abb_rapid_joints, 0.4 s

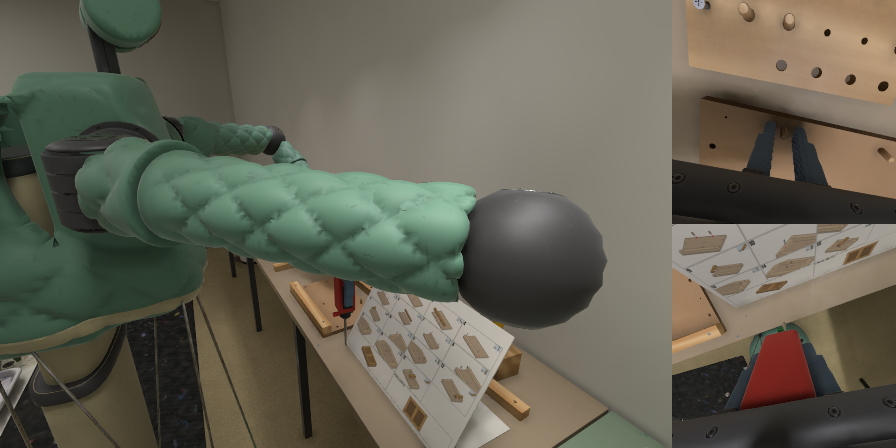R joints 89 47 -109 139 74 -77 92, 480 -126 1049, -1 0 -100, 2 -100 0, 42. L joints 83 51 -123 112 68 -56 77, 617 279 829, -1 0 -100, 15 -99 0, 20. Torso joints 850. Base. Camera 250 -824 1515, 27 89 -36, 95 -31 -3
T_ROB_R: MoveAbsJ [89.1,46.8,-109.5,138.6,74.0,-77.3,92.4], vmax, fine, tool0;
T_ROB_R: g_MoveTo 41.9;
T_ROB_L: MoveAbsJ [82.6,51.3,-123.4,111.6,68.1,-56.2,77.2], vmax, fine, tool0;
T_ROB_L: g_MoveTo 20.3;
Set_torso [849.8];
Set_base [0.0,0.0,0.0];

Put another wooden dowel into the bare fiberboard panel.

T_ROB_R: MoveAbsJ [89.1,46.8,-109.4,138.6,74.1,-77.3,92.4], vmax, fine, tool0;
T_ROB_R: g_MoveTo 31.8;
T_ROB_L: MoveAbsJ [83.3,51.8,-123.0,112.6,68.6,-57.1,77.1], vmax, fine, tool0;
